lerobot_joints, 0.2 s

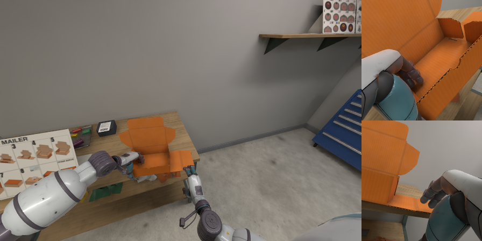R joints -8 32 -31 126 -61 -46 98, 481 -141 847, 69 16 -71, 72 -29 63, 89, tips 21 4 153, 30 113 155, 6 113 155. L joints 50 50 -59 112 43 -53 31, 611 125 862, -3 -10 -99, -87 48 -2, 87, tips 21 -4 154, 30 -111 155, 5 -113 153. Torso joints 542. Base. Head -15 37. Camera 145 -22 1535, 77 -21 -60, -26 -97 0
{"right_j1.pos": -7.6, "right_j2.pos": 32.1, "right_j3.pos": -31.3, "right_j4.pos": 125.6, "right_j5.pos": -60.6, "right_j6.pos": -46.0, "right_j7.pos": 97.6, "right_grip.pos": 75, "right_thumb_x.pos": 21.4, "right_thumb_y.pos": 3.6, "right_thumb_z.pos": 153.3, "right_index_x.pos": 30.1, "right_index_y.pos": 113.1, "right_index_z.pos": 154.6, "right_middle_x.pos": 6.0, "right_middle_y.pos": 113.3, "right_middle_z.pos": 154.6, "left_j1.pos": 49.6, "left_j2.pos": 49.7, "left_j3.pos": -58.8, "left_j4.pos": 112.3, "left_j5.pos": 42.6, "left_j6.pos": -53.3, "left_j7.pos": 30.6, "left_grip.pos": 73, "left_thumb_x.pos": 21.4, "left_thumb_y.pos": -4.5, "left_thumb_z.pos": 153.6, "left_index_x.pos": 29.6, "left_index_y.pos": -110.7, "left_index_z.pos": 155.0, "left_middle_x.pos": 5.2, "left_middle_y.pos": -112.8, "left_middle_z.pos": 152.8, "t1.pos": 541.5, "forward.pos": 0.0, "left.pos": 0.0, "turn_left.pos": 0.0, "pan.pos": -15.1, "tilt.pos": 36.9}

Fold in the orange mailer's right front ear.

{"right_j1.pos": -7.8, "right_j2.pos": 30.8, "right_j3.pos": -36.0, "right_j4.pos": 117.3, "right_j5.pos": -82.6, "right_j6.pos": -49.9, "right_j7.pos": 114.8, "right_grip.pos": 76, "right_thumb_x.pos": 21.6, "right_thumb_y.pos": 2.3, "right_thumb_z.pos": 153.2, "right_index_x.pos": 30.1, "right_index_y.pos": 113.4, "right_index_z.pos": 154.6, "right_middle_x.pos": 6.0, "right_middle_y.pos": 113.4, "right_middle_z.pos": 154.5, "left_j1.pos": 50.3, "left_j2.pos": 49.0, "left_j3.pos": -59.5, "left_j4.pos": 110.8, "left_j5.pos": 45.0, "left_j6.pos": -54.2, "left_j7.pos": 29.2, "left_grip.pos": 69, "left_thumb_x.pos": 21.2, "left_thumb_y.pos": -8.1, "left_thumb_z.pos": 153.6, "left_index_x.pos": 29.6, "left_index_y.pos": -107.7, "left_index_z.pos": 155.0, "left_middle_x.pos": 6.2, "left_middle_y.pos": -112.8, "left_middle_z.pos": 154.8, "t1.pos": 540.9, "forward.pos": 0.0, "left.pos": 0.1, "turn_left.pos": 0.0, "pan.pos": -15.0, "tilt.pos": 36.9}
